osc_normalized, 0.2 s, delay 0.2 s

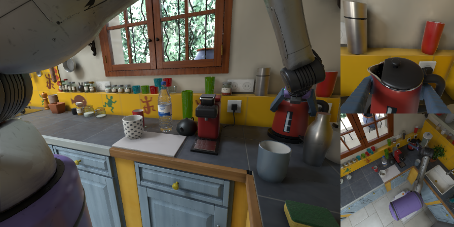R 880 -676 163, 84 -26 -48, -28 -96 1, 130. Camera -69 -372 404, 89 35 -29, 36 -93 -5

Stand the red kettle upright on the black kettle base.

[0.036, -0.004, 0.000, 0.000, 0.000, 0.000, -0.28]
